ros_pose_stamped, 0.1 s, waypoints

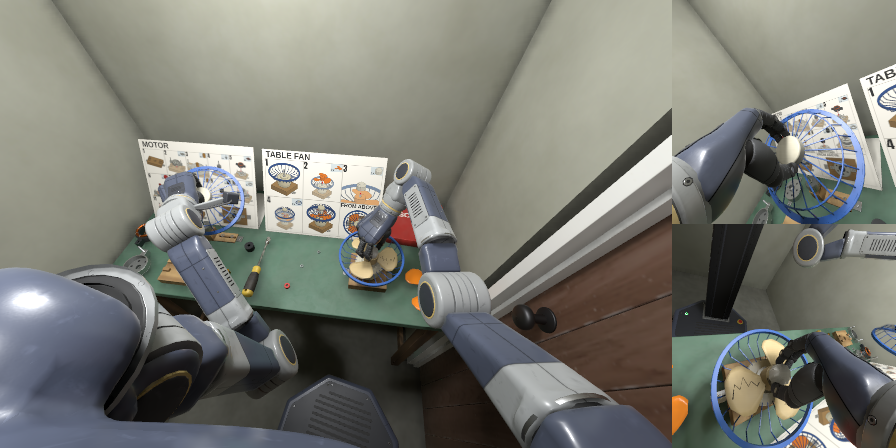R 498 30 146, 0 0 -100, -82 57 0, 28, tips 16 26 124, 26 67 125, 8 69 125, -10 42 56, -22 42 51. L 436 498 291, 42 34 -84, -57 -62 -54, 38, tips 14 -20 124, 23 -74 125, 7 -72 126, -10 -43 56, -22 -42 51. Base. Camera 106 22 740, 60 18 -78, 29 -96 0
right_pose: {position: {x: 0.4979, y: 0.0304, z: 0.1459}, orientation: {x: -0.462, y: 0.887, z: -0.001, w: 0.002}}
right_gripper: {position: 0.0276}
right_thumb: {thumb_x: 0.0159, thumb_y: 0.0257, thumb_z: 0.1241}
right_index: {index_x: 0.0256, index_y: 0.0673, index_z: 0.1251}
right_middle: {middle_x: 0.0075, middle_y: 0.0692, middle_z: 0.1251}
right_ring: {ring_x: -0.0105, ring_y: 0.0425, ring_z: 0.0558}
right_little: {little_x: -0.0219, little_y: 0.0415, little_z: 0.0509}
left_pose: {position: {x: 0.4365, y: 0.4982, z: 0.2910}, orientation: {x: -0.889, y: 0.360, z: -0.138, w: 0.249}}
left_gripper: {position: 0.0377}
left_thumb: {thumb_x: 0.0144, thumb_y: -0.0202, thumb_z: 0.1242}
left_index: {index_x: 0.0232, index_y: -0.0736, index_z: 0.1252}
left_middle: {middle_x: 0.0070, middle_y: -0.0722, middle_z: 0.1255}
left_ring: {ring_x: -0.0103, ring_y: -0.0427, ring_z: 0.0560}
left_little: {little_x: -0.0220, little_y: -0.0420, little_z: 0.0507}
base: {forward: 0.0000, left: 0.0000, turn_left: 0.000}

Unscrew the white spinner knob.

right_pose: {position: {x: 0.4986, y: 0.0323, z: 0.1457}, orientation: {x: -0.367, y: 0.930, z: -0.001, w: 0.001}}
right_gripper: {position: 0.0318}
right_thumb: {thumb_x: 0.0149, thumb_y: 0.0227, thumb_z: 0.1241}
right_index: {index_x: 0.0246, index_y: 0.0703, index_z: 0.1251}
right_middle: {middle_x: 0.0075, middle_y: 0.0722, middle_z: 0.1251}
right_ring: {ring_x: -0.0102, ring_y: 0.0424, ring_z: 0.0558}
right_little: {little_x: -0.0212, little_y: 0.0405, little_z: 0.0519}
left_pose: {position: {x: 0.4368, y: 0.4990, z: 0.2905}, orientation: {x: -0.890, y: 0.362, z: -0.136, w: 0.243}}
left_gripper: {position: 0.0223}
left_thumb: {thumb_x: 0.0198, thumb_y: -0.0629, thumb_z: 0.1070}
left_index: {index_x: 0.0204, index_y: -0.0498, index_z: 0.1175}
left_middle: {middle_x: 0.0060, middle_y: -0.0507, middle_z: 0.1175}
left_ring: {ring_x: -0.0104, ring_y: -0.0430, ring_z: 0.0559}
left_little: {little_x: -0.0215, little_y: -0.0416, little_z: 0.0509}
base: {forward: -0.0004, left: -0.0002, turn_left: 0.000}
